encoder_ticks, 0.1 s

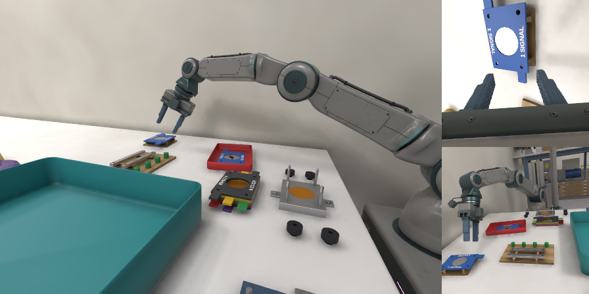R joints 15 58 0 33 12 62 67, 836 -171 86, 49 5 -87, -87 -7 -49, 60. Torso joints 374. Base. Camera 416 521 231, 28 -92 -28, -96 -29 2
2221,2703,2046,2423,2179,2756,2809,60,374,0,0,2048

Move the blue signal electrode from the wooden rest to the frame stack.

2195,2715,2037,2443,2171,2735,2828,28,374,0,0,2048
